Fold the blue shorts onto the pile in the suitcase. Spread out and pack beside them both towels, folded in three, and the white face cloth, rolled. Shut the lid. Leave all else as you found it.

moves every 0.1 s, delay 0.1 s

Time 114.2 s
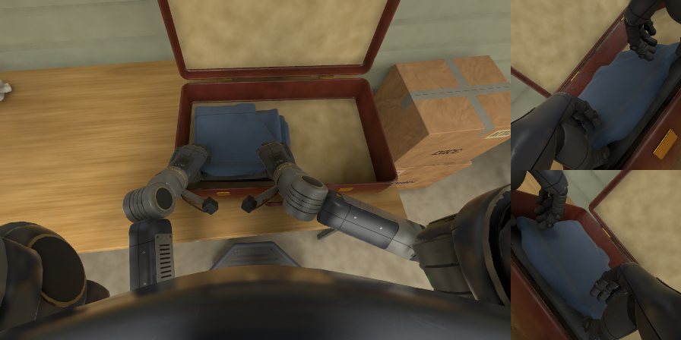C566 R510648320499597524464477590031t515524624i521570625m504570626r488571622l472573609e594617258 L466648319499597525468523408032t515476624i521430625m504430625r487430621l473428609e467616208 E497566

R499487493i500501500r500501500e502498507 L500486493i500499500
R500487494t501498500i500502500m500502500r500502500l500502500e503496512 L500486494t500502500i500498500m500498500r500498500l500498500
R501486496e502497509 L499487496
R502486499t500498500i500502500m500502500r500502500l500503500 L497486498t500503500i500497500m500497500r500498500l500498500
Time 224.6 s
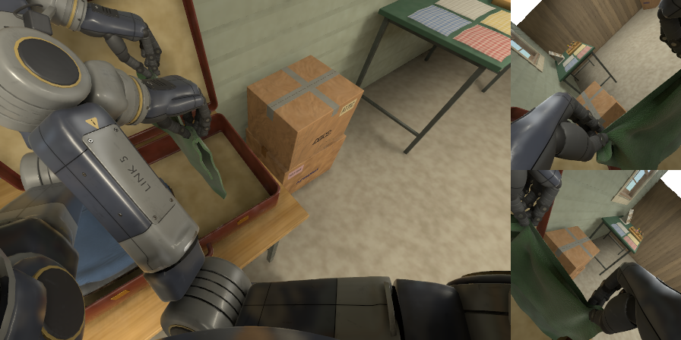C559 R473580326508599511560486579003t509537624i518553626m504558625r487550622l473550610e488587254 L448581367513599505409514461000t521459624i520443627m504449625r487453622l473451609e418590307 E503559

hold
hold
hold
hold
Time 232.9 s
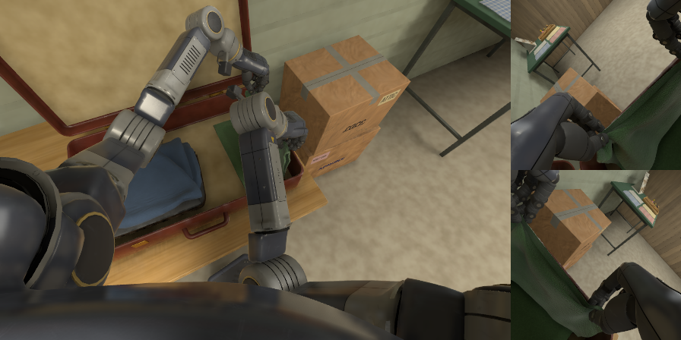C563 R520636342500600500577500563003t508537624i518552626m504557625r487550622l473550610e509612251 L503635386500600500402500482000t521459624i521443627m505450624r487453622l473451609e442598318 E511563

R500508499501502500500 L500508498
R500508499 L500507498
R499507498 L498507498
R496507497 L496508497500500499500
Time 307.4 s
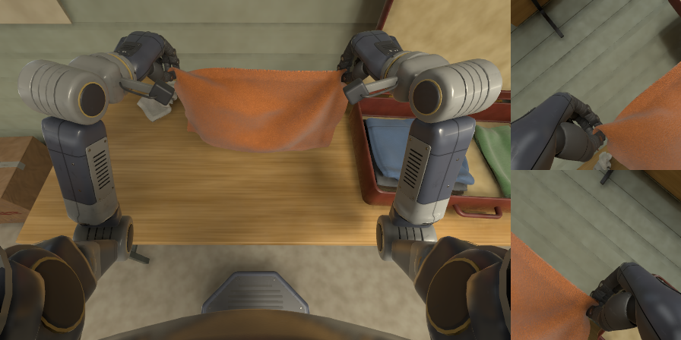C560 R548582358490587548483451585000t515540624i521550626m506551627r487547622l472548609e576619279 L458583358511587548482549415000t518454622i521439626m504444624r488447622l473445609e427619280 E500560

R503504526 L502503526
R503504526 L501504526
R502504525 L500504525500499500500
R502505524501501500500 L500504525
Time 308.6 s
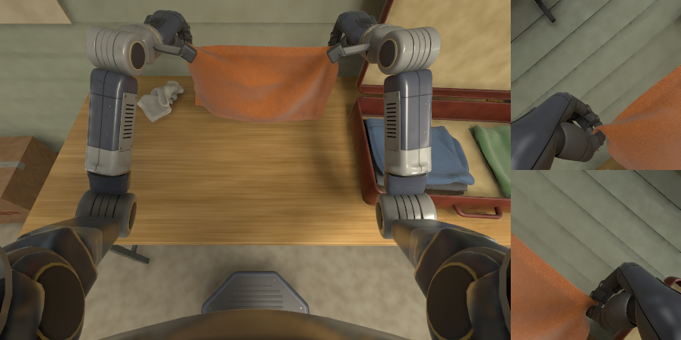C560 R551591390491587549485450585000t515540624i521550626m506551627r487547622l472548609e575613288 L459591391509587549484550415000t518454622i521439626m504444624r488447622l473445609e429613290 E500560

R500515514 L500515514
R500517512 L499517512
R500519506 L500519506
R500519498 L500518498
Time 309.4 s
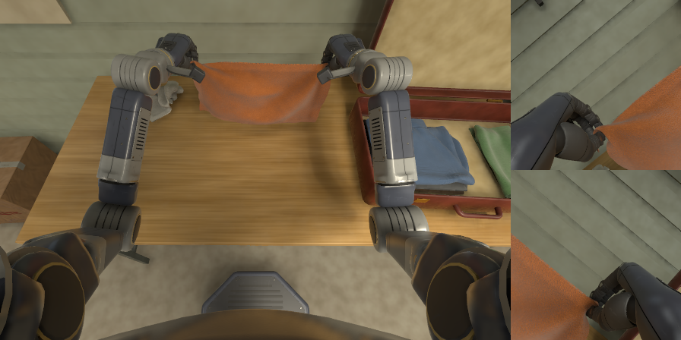C560 R551607393491586550485450585000t515540624i521550626m506551627r487547622l472548609e572619281 L459607393509587549484550415000t518454622i521439626m504444624r488447622l473445609e430618283 E500560

R500519475 L500519475
R500519477 L500519477
R500518477 L500518477
R501518477 L500518476
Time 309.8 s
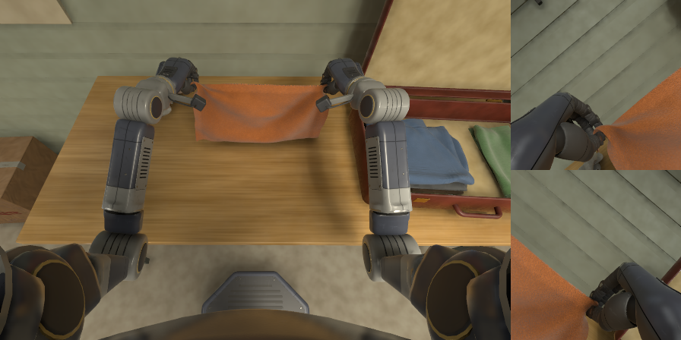C560 R551615382491586550485450585000t515540624i521550626m506551627r487547622l472548609e568625269 L459615383509587549485550415000t518454622i521439626m504444624r488447622l473445609e434625271 E500560

R500518476 L500518476
R500517476 L500518477
R500517477 L499518477
R500518477 L500518477
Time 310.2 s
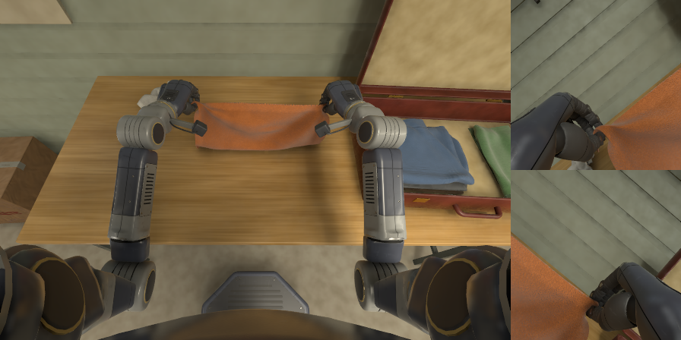C560 R551623372491586550485450585000t515540624i521550626m506551627r487547622l472548609e563629257 L459623373509587549485550415000t518454622i521439626m504444624r488447622l473445609e439629258 E500560

R500518477 L500518477
R500517477 L500517477
R501517476 L499517477
R500518476 L500518476
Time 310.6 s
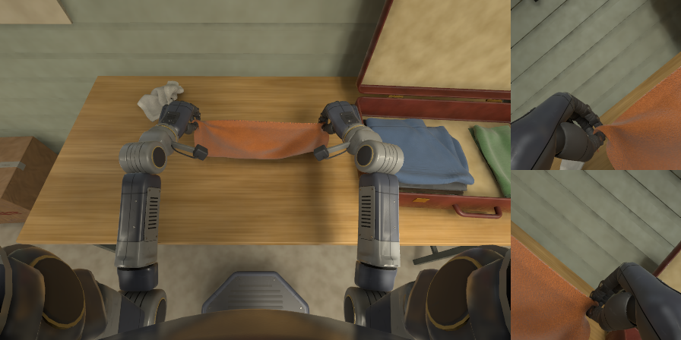C560 R551631363491586550485450585000t515540624i521550626m506551627r487547622l472548609e556631244 L459631363509587549485550415000t518454622i521439626m504444624r488447622l473445609e447631245 E500560

R500519476499500500500 L500519476
R500518477 L500519476
R500519476499500500500 L500519476499500500500
R500520475 L500520475
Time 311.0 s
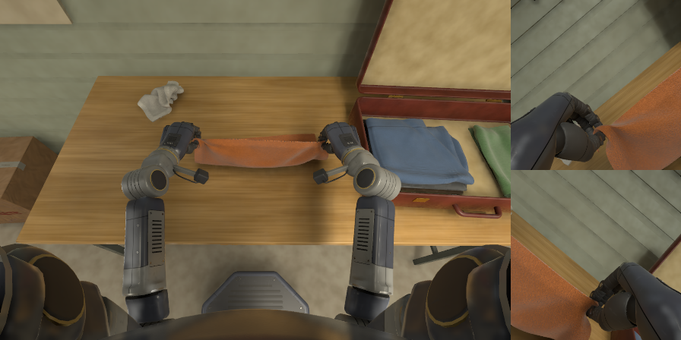C560 R551640351491587549485450585000t515540624i521550626m506551627r487547622l472548609e545628230 L459640352509587549485550415000t518454622i521439626m504444624r488447622l473445609e458628229 E500560

R500520475499500500500e479491478 L500520475499500500500
R500519476 L500519476
R500519477499500500500 L500519477
R500519477 L500519477499500501500
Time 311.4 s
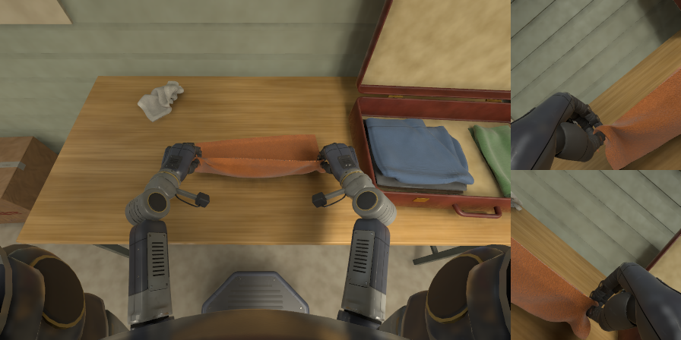C560 R551648342492587548486451586000t515540624i521550626m506551627r487547622l472548609e538625223 L459648343509587548485549414000t518454622i521439626m504444624r488447622l473445609e463625221 E500560

R500517477e498491478 L500517477
R500516478499500499500e502491479 L500516478499500500500
R500515479e504492481 L500515479e503490484
R501513481499500500500e506492482 L500513481
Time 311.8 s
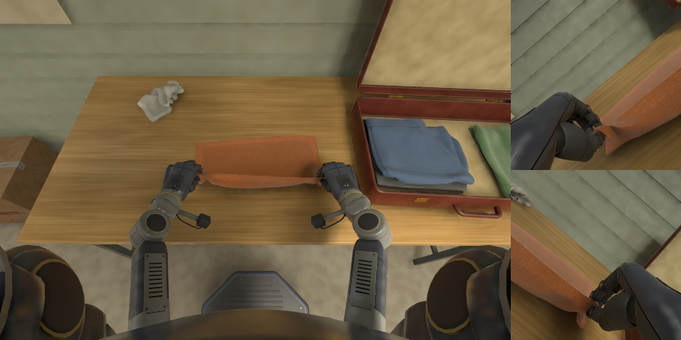C560 R551657332492588547485452587000t515540624i521550626m506551627r487547622l472548609e537620212 L459657332509588547484548414000t518454622i521439626m504444624r488447622l473445609e465619210 E500560

R500511482e505492484 L500512483499500500500
R500510484 L500510484
R500509485499500500500 L500508484499500500500
R500507486 L500507486
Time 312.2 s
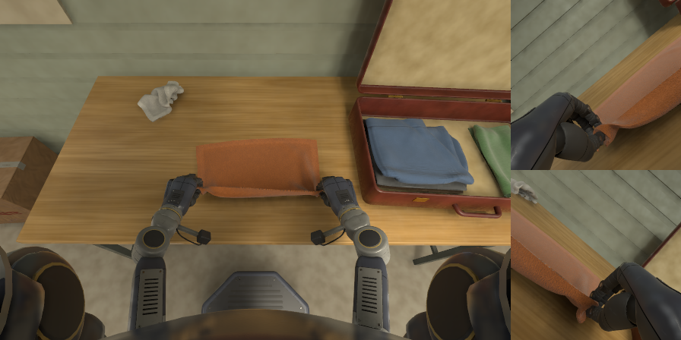C560 R551661325492588547485453587000t515540624i521550626m506551627r487547622l472548609e538618207 L459661325509588546484547413000t518454622i521439626m504444624r488447622l473445609e464616206 E500560

R500506487499500500500 L500506487499500500500
R500506487 L500506488
R500505488499500500500 L500505489499500500500
R500505489 L500505489
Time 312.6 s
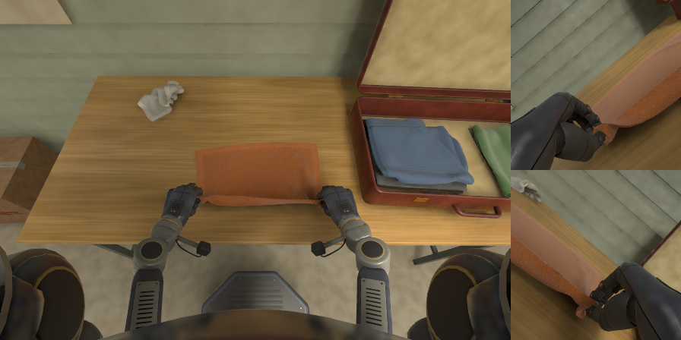C560 R551665319492589545485454588000t515540624i521550626m506551627r487547622l472548609e538614202 L459664319509589545484546413000t518454622i521439626m504444624r488447622l473445609e462613200 E500560

R500504491 L500504490499500501500
R500504491499500499500 L500504491
R500504491 L500504491
R500503492 L500503492
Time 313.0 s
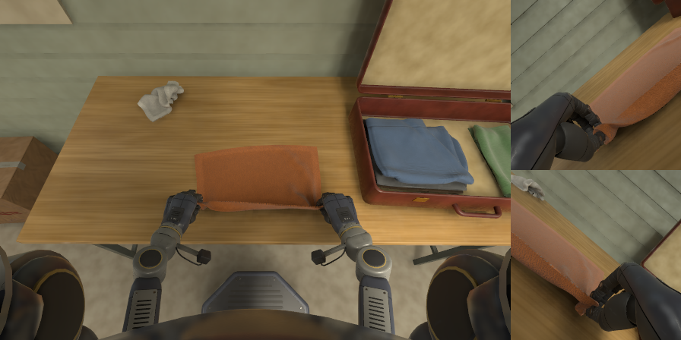C560 R551667315493589544485455588000t515540624i521550626m506551627r487547622l472548609e538612199 L459666315508589544484545412000t518454622i521439626m504444624r488447622l473445609e460610197 E500560

R499502493 L500502493499500500500
R500502493 L500502493
R501501494499500500500 L500502494
R500501495 L500501495
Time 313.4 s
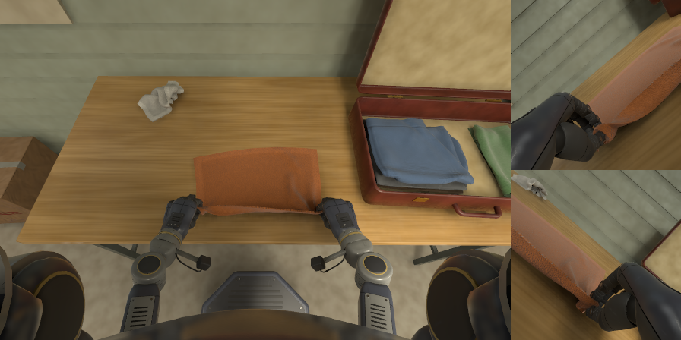C560 R551667312493589544485455588000t515540624i521550626m506551627r487547622l472548609e538611198 L459667312508590543484544412000t518454622i521439626m504444624r488447622l473445609e459609195 E500560

hold
L500500499
hold
hold
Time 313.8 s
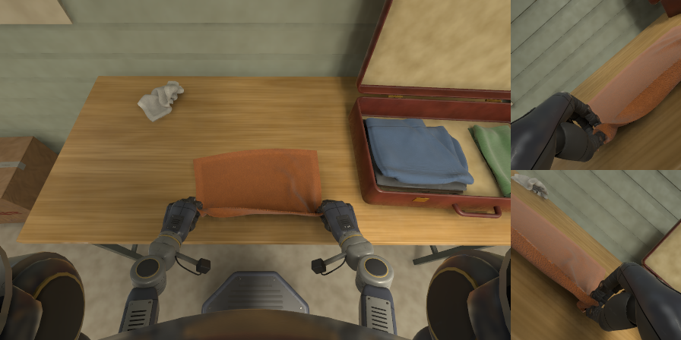C560 R551668311493590543485456589000t515540624i521550626m506551627r487547622l472548609e538610197 L459668311508590543484544412000t518454622i521439626m504444624r488447622l473445609e459608194 E500560

hold
hold
R501500500 L501500501
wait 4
Le487500498
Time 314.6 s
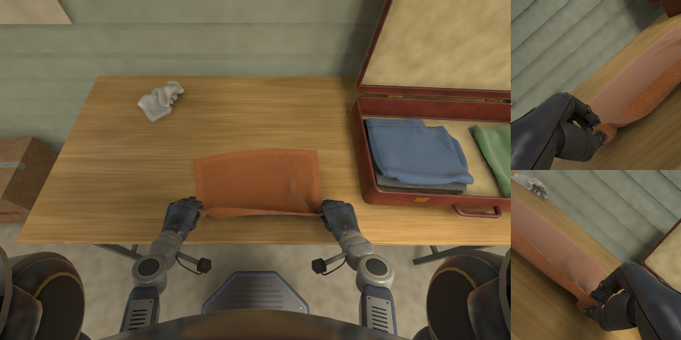C560 R551668311493590543485456589000t515540624i521550626m506551627r487547622l472548609e538610197 L459668311508590543484544412000t518454622i521439626m504444624r488447622l473445609e459609195 E500560

Le476500497
Le475500498
L500501500e478500499
Le480500500
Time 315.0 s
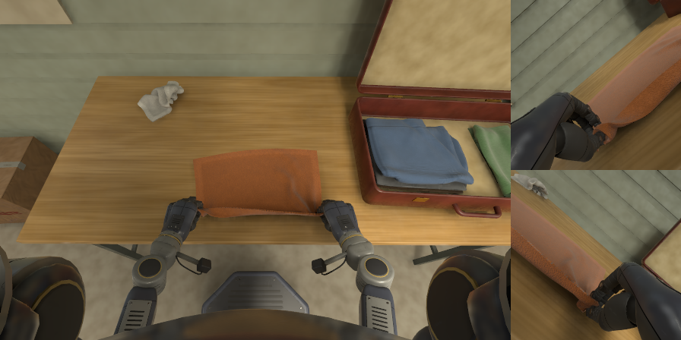C560 R551668311493590543485456589000t515540624i521550626m506551627r487547622l472548609e538610197 L459668311508590543484544412000t518454622i521439626m504444624r488447622l473445609e449609194 E500560

L501500500e483500500
Le489500500
Re509500497
Re516499495 Le499500500
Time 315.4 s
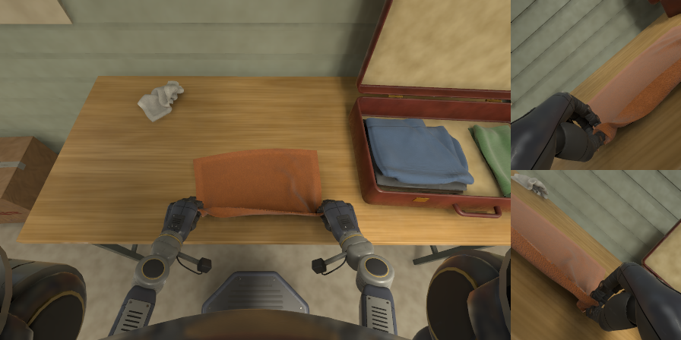C560 R551668311493590543485456589000t515540624i521550626m506551627r487547622l472548609e538610197 L460668311508590543484544412000t518454622i521439626m504444624r488447622l473445609e444608194 E500560

Re517499495
R501500499501500500500 L500499499501500500500
R500500498502500501500e507498497 L500500498502500499500
R500501497503500501500e504497497 L500501497503500499500
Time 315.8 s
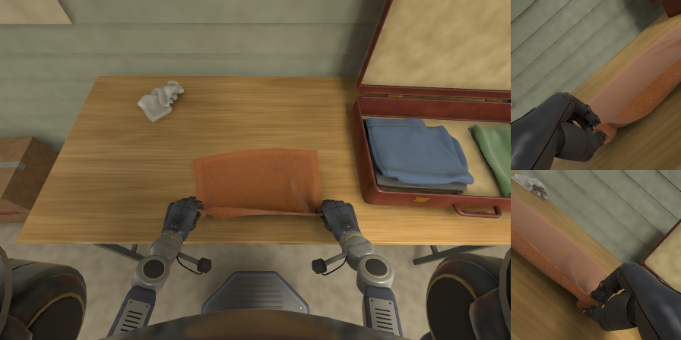C560 R551668310492589544485455588000t515540624i521550626m506551627r487547622l472548609e544609195 L459668311508589544484545412000t518454622i521439626m504444624r488447622l473445609e437608194 E500560

R500501496505500500500e499497497 L499501497504499499500
R501500495505500500500e492497498 L498501497505499500500e444491520
R502501495506500501500e487497500 L498501496506500500500
R502501495506500502500 L498501496506500499500
